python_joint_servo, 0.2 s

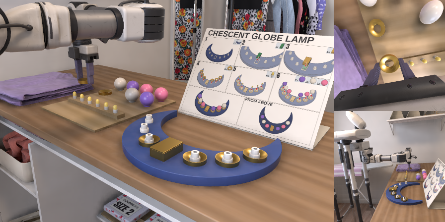R joints 14 89 -88 101 -90 92 86, 651 307 89, 0 0 -100, 3 -100 0, 51. Torso joints 618. Base. Camera 72 -578 337, 71 61 -34, 66 -75 1
arm.servo_j([0.240, 1.561, -1.529, 1.763, -1.576, 1.612, 1.495])
arm.gripper.move(0.051)
torso.move(0.618)
base.move(0.000, 0.000, 0.000)

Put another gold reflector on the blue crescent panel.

arm.servo_j([0.368, 1.576, -1.494, 1.888, -1.542, 1.644, 1.494])
arm.gripper.move(0.041)
torso.move(0.621)
